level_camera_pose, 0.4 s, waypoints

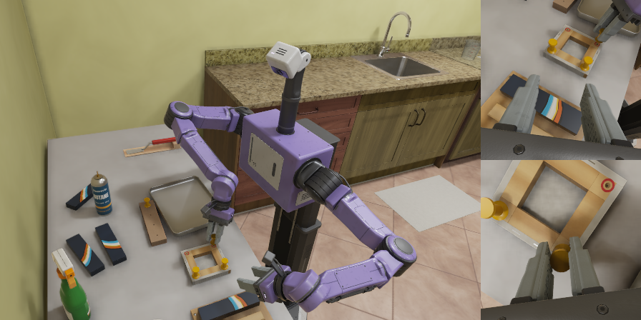R -23 923 859, -13 94 -31, -92 0 39, 22. L 88 797 605, -59 58 57, 70 0 72, 48. Base. Camera 987, 4 56 83, 100 -8 0
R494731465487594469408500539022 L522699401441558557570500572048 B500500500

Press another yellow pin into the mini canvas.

R494739465487594469408500539012
